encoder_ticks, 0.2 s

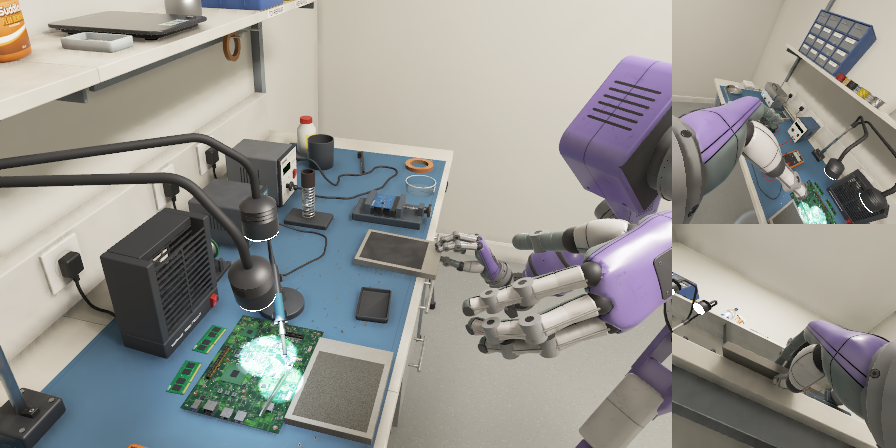R joints -19 12 25 71 34 90 8, 131 -499 6, 83 -56 1, -1 0 100, 12, tips 15 34 125, 24 61 126, 6 60 125, -10 40 66. L joints 109 35 -59 133 -141 87 -43, 502 -25 378, 39 -79 -46, -89 -46 3, 96, tips 15 12 123, 21 -106 124, 4 -106 125, -13 -107 122. Torso joints 406. Camera 797 209 629, -42 -75 -51, -88 48 1
1835,2187,2327,2857,2439,3074,2143,12,15,34,125,24,61,126,6,60,125,-10,40,66,3285,2442,1378,3559,443,3041,1554,96,15,12,123,21,-106,124,4,-106,125,-13,-107,122,406

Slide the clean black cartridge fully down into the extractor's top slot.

1835,2188,2327,2856,2438,3074,2143,0,16,40,123,23,54,124,6,58,123,-10,40,65,3285,2442,1378,3559,443,3041,1554,96,15,12,123,21,-106,124,4,-106,125,-13,-107,122,406
